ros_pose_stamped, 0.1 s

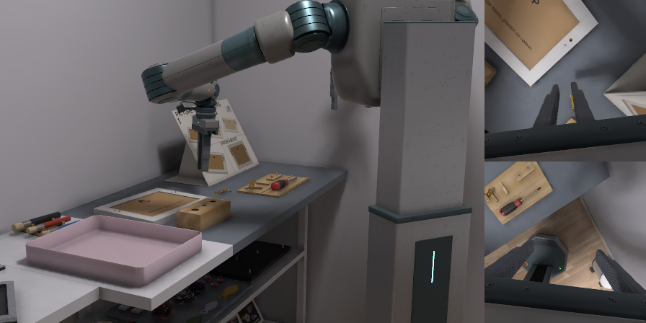R 490 -181 296, 0 0 -100, 0 -100 0, 128. L 586 334 103, 0 6 -100, 100 -1 0, 25. Base. Camera -1403 1071 580, 89 -40 -21, -40 -91 0
right_pose: {position: {x: 0.4897, y: -0.1809, z: 0.2957}, orientation: {x: -1.000, y: 0.000, z: 0.002, w: 0.000}}
right_gripper: {position: 0.1280}
left_pose: {position: {x: 0.5861, y: 0.3342, z: 0.1027}, orientation: {x: -0.710, y: -0.704, z: -0.021, w: 0.022}}
left_gripper: {position: 0.0248}
base: {forward: 0.0000, left: 0.0000, turn_left: 0.000}

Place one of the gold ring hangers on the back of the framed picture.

right_pose: {position: {x: 0.4895, y: -0.1807, z: 0.2958}, orientation: {x: -1.000, y: 0.000, z: 0.001, w: 0.000}}
left_pose: {position: {x: 0.5879, y: 0.3265, z: 0.0896}, orientation: {x: -0.705, y: -0.705, z: 0.055, w: -0.052}}
left_gripper: {position: 0.0370}
base: {forward: 0.0002, left: -0.0001, turn_left: 0.000}
